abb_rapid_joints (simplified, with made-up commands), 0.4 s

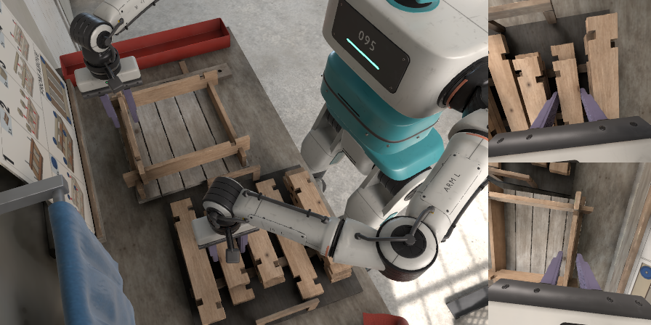R joints 101 29 -108 57 -75 85 -56, 604 -266 955, 0 -1 -100, 99 -15 0, 34. L joints 79 23 -90 77 81 -83 -46, 527 116 837, 0 0 -100, 98 -18 0, 53. Torso joints 364. Base. Camera 658 411 1709, -27 -47 -84, -87 49 1
T_ROB_R: MoveAbsJ [100.9,29.2,-107.9,56.8,-75.4,85.1,-55.9], v10, fine, tool0;
T_ROB_R: g_MoveTo 34.5;
T_ROB_L: MoveAbsJ [79.3,23.4,-90.5,77.2,81.2,-83.4,-46.1], v10, fine, tool0;
T_ROB_L: g_MoveTo 53.3;
Set_torso [363.8];
Set_base [0.0,0.0,0.0];

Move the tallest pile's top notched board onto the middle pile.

T_ROB_R: MoveAbsJ [100.9,29.3,-107.9,57.0,-75.5,85.0,-55.8], v10, fine, tool0;
T_ROB_L: MoveAbsJ [85.7,26.3,-88.4,84.4,85.9,-89.4,-42.5], v200, fine, tool0;
T_ROB_L: g_MoveTo 62.3;
Set_base [-0.2,0.0,0.0];
